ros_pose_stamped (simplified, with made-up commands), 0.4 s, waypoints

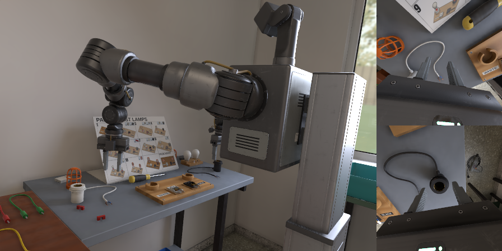R 487 -340 80, 0 0 -100, -1 -100 0, 63. L 565 258 93, 0 0 -100, -77 -64 0, 41. Base. Camera -284 787 403, 66 -74 -12, -73 -67 9
right_pose: {position: {x: 0.4873, y: -0.3400, z: 0.0803}, orientation: {x: -1.000, y: 0.006, z: -0.001, w: 0.001}}
right_gripper: {position: 0.0625}
left_pose: {position: {x: 0.5654, y: 0.2583, z: 0.0929}, orientation: {x: 0.906, y: -0.423, z: 0.001, w: 0.002}}
left_gripper: {position: 0.0406}
base: {forward: 0.0000, left: 0.0000, turn_left: 0.000}

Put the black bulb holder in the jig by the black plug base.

right_pose: {position: {x: 0.4875, y: -0.3394, z: 0.0803}, orientation: {x: -1.000, y: 0.006, z: -0.002, w: 0.000}}
left_pose: {position: {x: 0.5173, y: 0.3709, z: 0.0963}, orientation: {x: 0.982, y: -0.190, z: 0.000, w: 0.001}}
